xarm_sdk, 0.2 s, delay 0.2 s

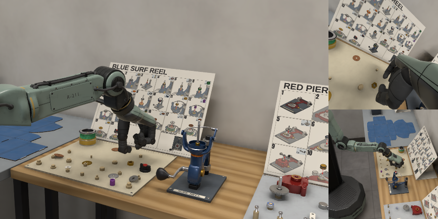R 570 330 45, 0 0 -100, 82 57 0, 10, tips 22 35 129, 24 76 130, 8 52 90, -13 49 80. Base. Camera 360 -660 440, 28 93 -25, 96 -28 5
arm.set_servo_cartesian([569.6, 330.5, 44.6, 179.8, -0.1, 124.5])
arm.set_gripper_position(76)
arm.move_thumb(22.3, 34.7, 128.6)
arm.move_index(23.5, 75.9, 130.4)
arm.move_middle(8.3, 52.2, 89.9)
arm.move_ring(-13.4, 48.5, 79.6)
base.move(0.0, 0.0, 0.0)

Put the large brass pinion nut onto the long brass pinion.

arm.set_servo_cartesian([564.0, 337.8, 23.4, 179.9, -0.1, 127.5])
arm.set_gripper_position(60)
arm.move_thumb(22.3, 36.9, 128.1)
arm.move_index(23.6, 73.5, 129.9)
arm.move_middle(7.6, 52.2, 87.5)
arm.move_ring(-13.4, 48.5, 77.6)
base.move(0.1, 0.0, 0.0)
